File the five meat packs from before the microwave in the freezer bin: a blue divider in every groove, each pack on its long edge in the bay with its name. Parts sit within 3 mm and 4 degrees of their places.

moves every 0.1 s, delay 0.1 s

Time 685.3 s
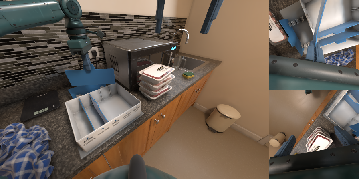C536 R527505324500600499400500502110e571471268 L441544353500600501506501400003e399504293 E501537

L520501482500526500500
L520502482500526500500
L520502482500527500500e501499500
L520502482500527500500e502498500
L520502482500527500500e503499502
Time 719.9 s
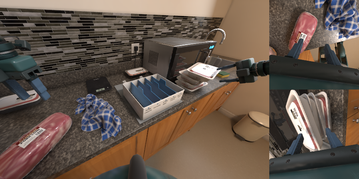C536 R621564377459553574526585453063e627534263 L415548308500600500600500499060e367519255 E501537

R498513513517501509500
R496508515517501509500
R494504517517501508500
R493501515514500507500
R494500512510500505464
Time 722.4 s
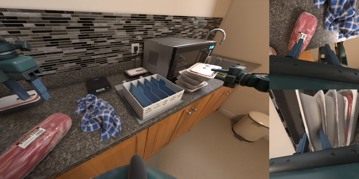C536 R617563387454519587514598486030e626543266 L415549308500600500600500499060e367519255 E501537

R496487504489500490504
R494485505487500489500
R494484506487500488500
R494485506487500487500
R494486506487500487500
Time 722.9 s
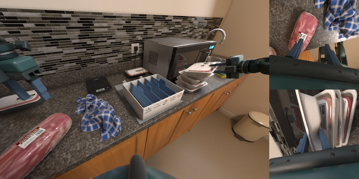C536 R614556390461548579535587464029e622530272 L415549308500600500600500499060e367519255 E501537

R493486505487500487500
R494485502488499487500
R496482496489497486500
R498479490491495486500
R498478485492493486500
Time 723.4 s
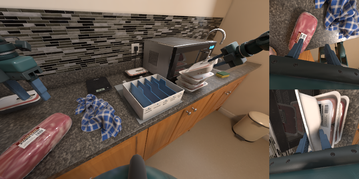C536 R612548389474572564556565449029e615518280 L415549308500600500600500499060e367519255 E501537

R497479482494491486500
R493483482495489486500
R488488483497488486500
R484492484498488486500e500485492
R482495484498487486500e500487492
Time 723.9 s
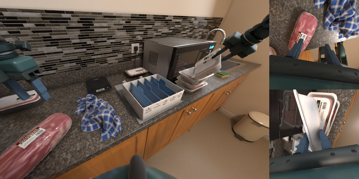C536 R607541380484583553580543458029e613510277 L415549308500600500600500499060e367519255 E501537

R480496485498487487500
R481496486498487487500
R482496486498487487500
R481495485498487487500
R481495486498487487500
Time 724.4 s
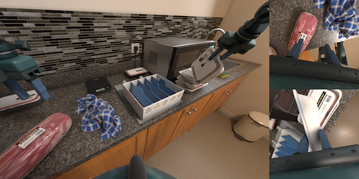C536 R597540373493588547596519478029e613506274 L415548308500600500600500499060e367519255 E501537

R481495487498487487500e499497500
R480495488498487487500e498498502
R481494490498487487500
R480492491498487486500
R480491492498487486500
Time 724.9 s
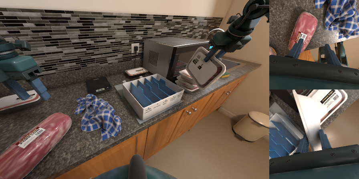C536 R588538367503590543600497500029e612504274 L415548308500600500600500499060e367519255 E501537

R480492493497487486500
R480493493497488487500
R477493494498488487500
R472493495498489488500
R465495496498492491500
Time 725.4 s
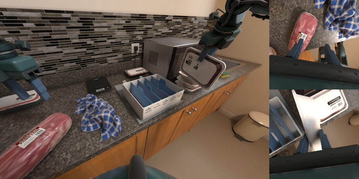C536 R576534363517589542593471525029e605497277 L415548308500600500600500499060e367519255 E501537

R458498498498494493500e476485512
R451500500499495495500e471485515
R446500501500496496500e467487518
R445501502500497497500e464490519
R444501502499497497500e461491519
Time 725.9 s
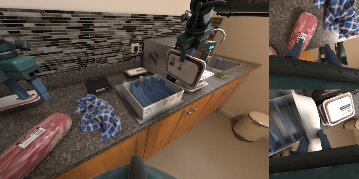C536 R553535363521589541587464533029e593492283 L415549308500600500600500499060e367519255 E501537

R444501501499497497500e459493518
R445501501499497497500e457495516
R447501501500497497504e456497514
R451501501500497498500e459500512
R463500500500498498500e468501508
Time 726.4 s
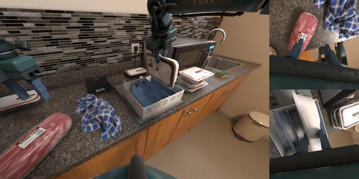C536 R525536364524588540583460538028e571489292 L415549308500600500600500499060e367519255 E501537

R477499500e479501505
R490499500e489499502
R497498500
hold
hold
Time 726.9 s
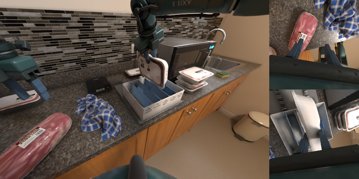C536 R516536364525588540582459539028e561489294 L415548308500600500600500499060e367519255 E501537

hold
hold
R500498499500500499500
R501498500
hold
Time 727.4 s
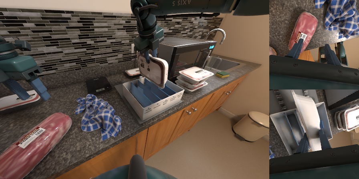C536 R516536364525588540582459539028e561489294 L415549308500600500600500499060e367519255 E501537

R500499500500500500504
R500498499
hold
R500498499
hold
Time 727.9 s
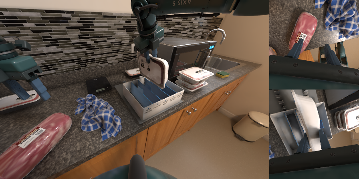C536 R516536364525588540582459539027e561489294 L415548308500600500600500499060e367519255 E501537

hold
hold
R501506499501500499500
R501513499501501498500
R500517499
R499516499
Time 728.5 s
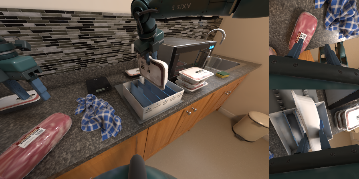C536 R517539364526588540582458539027e561490295 L415548308500600500600500499060e367519255 E501537

R498516499500500501500
R498515498
R499515499499500503500
R502516501497500505500
R505518502496500507500
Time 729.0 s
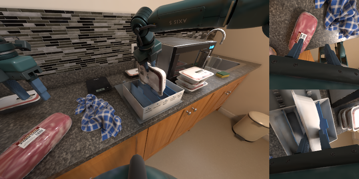C536 R516548363525589539583460539027e563492297 L415549308500600500600500499060e367519255 E501537

R507520503496500509500
R508524504495500509500
R509526505495500508500
R507525504497500507500
R505520503498500505500
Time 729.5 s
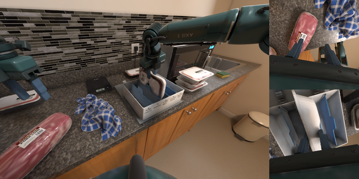C536 R520561365511594531588476541027e571500301 L415548308500600500600500499060e367519255 E501537

R503513501498500503500
R502506501
R501502500500500501500
hold
hold
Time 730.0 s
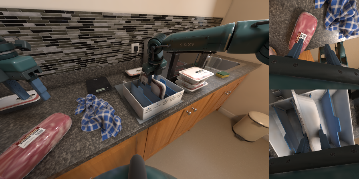C536 R521568366506596528589482542027e575504302 L415549308500600500600500499060e367519255 E501537

hold
hold
hold
R499499500500500500520
hold
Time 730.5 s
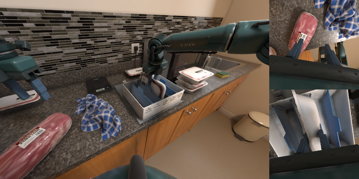C536 R521568366506596528589482542027e575504302 L415548308500600500600500499060e367519255 E501537

hold
hold
R501500499
R501494498
R500485496500500500507
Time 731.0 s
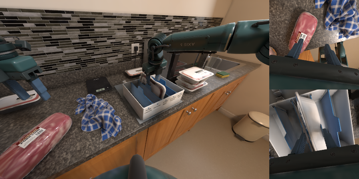C536 R521568366506596528589482542047e575504302 L415549308500600500600500499060e367519255 E501537

R500474495
R505467495501500500509e503484489
R525472496504501501500
R546482498507502503503
R562491499509504504500
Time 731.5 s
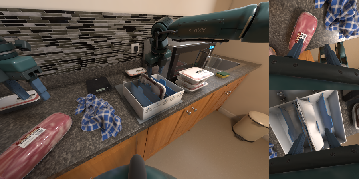C536 R528554364505595532590482540061e584498295 L415549308500600500600500499060e368519255 E501537

R567495498510504504500
R568496498510504504500e554512463
R569496499511504505503e550516461
R568498501512505505500e546522461
R568502503514505505500e542529461
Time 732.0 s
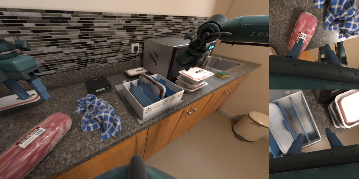C536 R560552364500588548593483532064e607503280 L415548308500600500600500499060e367519255 E501537

R567507507517506506500e537535461
R567511511519507508500
R566514513520508509500
R566514513521508509500
R565513512522508508500
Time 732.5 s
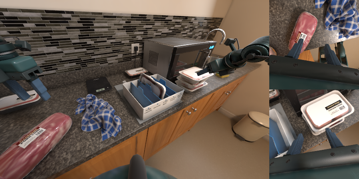C536 R598557370496566575599491514064e628526257 L415549308500600500600500499060e367519255 E501537

R560511511520508507500
R545509509515506506500
R528505506510503504500
R513502503505502502500
hold
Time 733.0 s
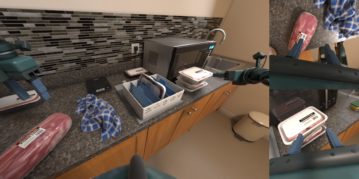C536 R621561374498543590600499503064e630534250 L415549308500600500600500499060e367519255 E501537

R501500500
hold
hold
hold
hold
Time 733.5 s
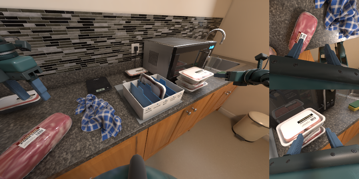C536 R622561375499542591600500502064e631534250 L415549308500600500600500499060e367519255 E501537

R496501506499500500500
R491502514497499500500
R484504526493499500500
R479505535490500500500
R475506541488500500500
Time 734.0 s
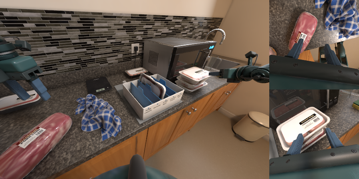C536 R617563382498548588600500503064e628531257 L415549308500600500600500499060e367519256 E501537

R474506544488499500500
R474507543488499500500
R476508539489500500500
R481511529492500500500
R488514519496500500500
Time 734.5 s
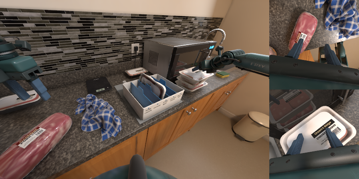C536 R604567404497565576600500503064e613525285 L415549308500600500600500499060e367519255 E501537

R496515507
R502514498
R508513488501501501500e511499488
R513512481500502501500
R515508476
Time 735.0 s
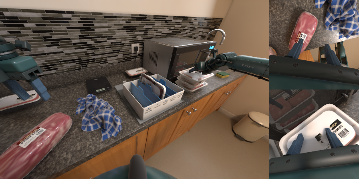C536 R604570404497564577600502502064e612525287 L415549308500600500600500499060e368519255 E501537

R515503476497502500500
R512495482496502500500
R508486488494503502500
R507483487493507509500
R508485482493512517500
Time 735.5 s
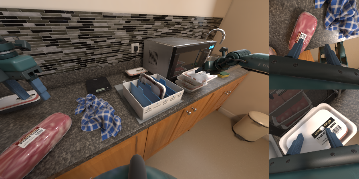C536 R608566396498568573600504498064e615523281 L415548308500600500600500499060e367519255 E501537

R511491477492515523500
R511493477492517526500
R511497477491517527500
R511500477491517527500
R512505477491517527500
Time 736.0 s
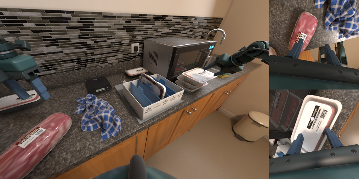C536 R614562385486576564584543467064e619523275 L415548308500600500600500499060e367519255 E501537

R512509478492517527500
R511511479492517526500e509508486
R510511481492516523500e507506487
R508509486494511518500e505506491
R505506491497507511500e504505494
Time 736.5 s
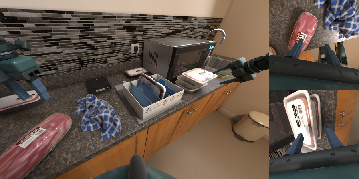C536 R620567373469575559541566437064e625528267 L415549308500600500600500499060e367519255 E501537

R502502496498503505500e501501497
hold
R500500500500500500500
R500501500
hold
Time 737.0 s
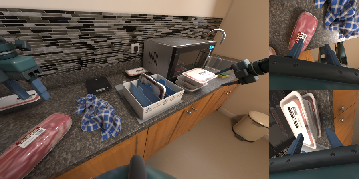C536 R621568372467574558536567435064e625528266 L415548308500600500600500499060e367519255 E501537

hold
hold
hold
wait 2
R499500501
R499501502501500501500
